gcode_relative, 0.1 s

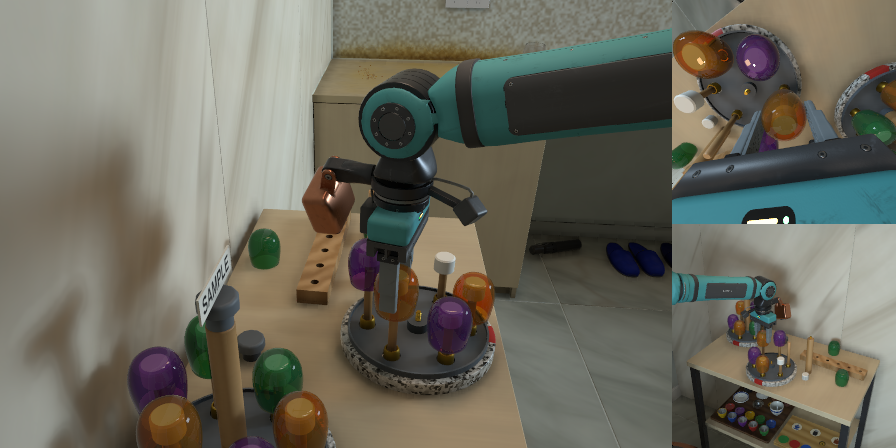R 570 -211 913, 0 1 -100, 32 95 0, 56. Camera 620 371 1316, 4 -88 -47, -100 -4 0

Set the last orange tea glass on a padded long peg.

G91 G1 X0.0 Y-0.1 Z-0.6 A-0.2 B-0.4 C0.0 S66.7
